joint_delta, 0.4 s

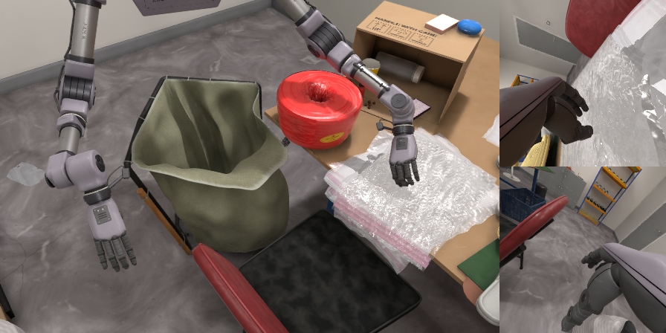R joints 23 20 69 -147 53 162, 621 -288 802, 7 7 -100, 99 12 8, 96, tips 15 -12 123, 26 105 124, 5 106 125, -16 106 122, -40 102 103. L joints 28 35 46 77 -46 -102, 586 565 752, 44 27 -86, -68 72 -12, 25, tips 13 -25 125, 22 -66 126, 5 -65 125, -12 -66 122, -32 -67 110. Torso joints 449. Base. Camera 1310 -186 1746, -66 22 -72, 30 95 2

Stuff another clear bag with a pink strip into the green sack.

R500501501500500500500 L503501489516498480483t502491500i499509500m500508500r501508499l502509500 B500500500
